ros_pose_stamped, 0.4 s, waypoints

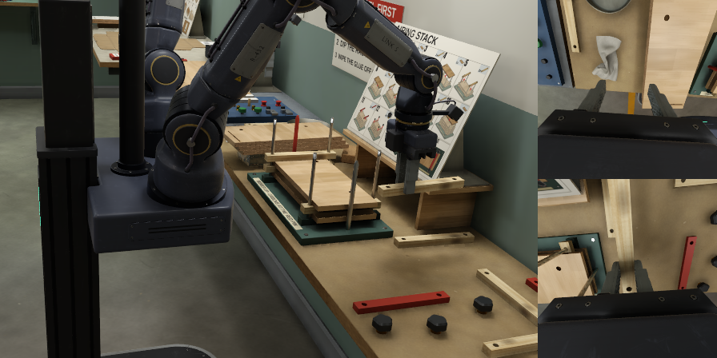R 457 -318 157, 5 0 -100, 1 -100 0, 21. L 399 393 227, 0 -1 -100, 0 -100 1, 66. Base. Camera -218 -1339 606, 33 87 -36, 94 -33 8
right_pose: {position: {x: 0.4568, y: -0.3184, z: 0.1566}, orientation: {x: 1.000, y: 0.003, z: 0.025, w: 0.001}}
right_gripper: {position: 0.0210}
left_pose: {position: {x: 0.3994, y: 0.3926, z: 0.2269}, orientation: {x: 1.000, y: -0.002, z: 0.002, w: 0.003}}
left_gripper: {position: 0.0660}
base: {forward: 0.0000, left: 0.0000, turn_left: 0.000}

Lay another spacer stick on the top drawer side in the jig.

right_pose: {position: {x: 0.3711, y: -0.2579, z: 0.2351}, orientation: {x: 0.999, y: -0.001, z: 0.040, w: -0.001}}
right_gripper: {position: 0.0007}
left_pose: {position: {x: 0.3999, y: 0.3927, z: 0.2267}, orientation: {x: 1.000, y: -0.002, z: 0.003, w: 0.003}}
base: {forward: 0.0001, left: 0.0000, turn_left: 0.000}
